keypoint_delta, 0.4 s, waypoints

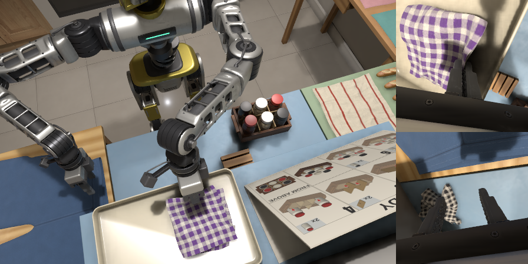R -392 847 178, 10 94 -33, -26 34 90, 54. L -35 651 102, 12 91 -41, -26 42 87, 3. Base. Camera 1849, -4 92 39, 100 4 0

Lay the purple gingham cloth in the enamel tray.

L499497501494508518505490481
